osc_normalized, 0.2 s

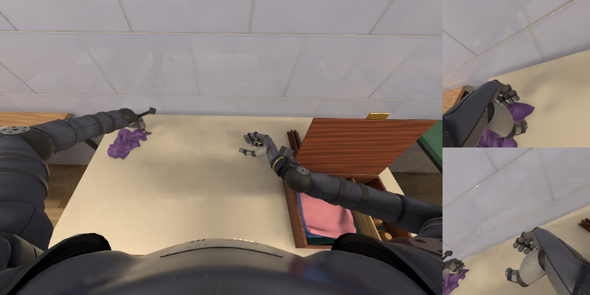R 449 -90 221, 35 84 -42, 92 -39 0, 45, tips 15 17 124, 21 77 125, 4 77 125, -13 78 122, -28 79 110. L 656 413 52, -1 -1 -100, -88 -47 1, 45, tips 15 -17 124, 21 -77 125, 4 -77 126, -13 -78 121, -28 -80 109. Base. Head 0 57. Camera 120 0 708, 54 0 -84, 0 -100 0

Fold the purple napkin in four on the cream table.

[0.000, 0.000, 0.000, 0.000, 0.000, 0.000, 0.06, 0.000, 0.000, 0.000, 0.000, 0.000, 0.000, 0.000, 0.000, 0.000, 0.000, 0.000, 0.000, 0.000, 0.000, 0.000, 0.001, 0.000, -0.004, -0.001, 0.000, 0.019, 0.05, 0.000, 0.000, 0.000, 0.000, 0.000, 0.000, 0.000, 0.000, 0.000, 0.000, 0.000, 0.000, 0.000, 0.000, 0.000, 0.000, 0.000, 0.000, 0.000, 0.000]
